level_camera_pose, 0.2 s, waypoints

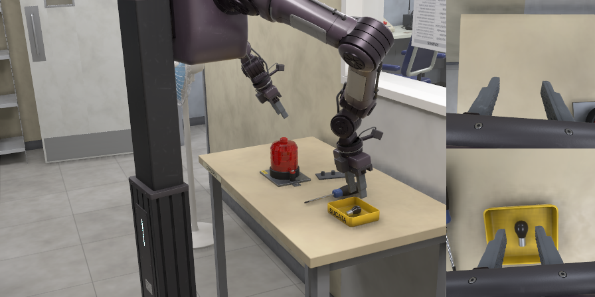R 341 620 1476, 18 98 8, 41 0 -91, 38. L 187 531 2043, 49 86 13, 25 0 -97, 55. Base. Camera 1476, -2 31 95, 100 5 0
R585655619518598508541500409038 L547633761549586513525500403055 B500500500

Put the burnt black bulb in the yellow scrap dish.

R587648621523596516549502413055
